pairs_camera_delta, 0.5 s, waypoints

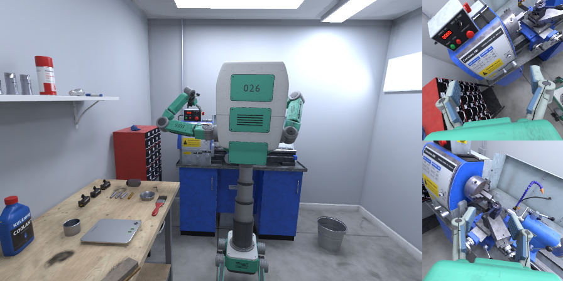R 314 -164 1981, -48 13 87, 86 -13 49, 64. L -147 -282 1860, 13 53 84, 89 30 -33, 116. Base. Camera 630, 2 -98 -20

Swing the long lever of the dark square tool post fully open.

R: position x=-52 y=+34 z=+60 rotation rx=-17.8 ry=+26.8 rz=+2.9 grip=-9 | L: position x=+0 y=+0 z=+0 rotation rx=+0.1 ry=+0.1 rz=+0.0
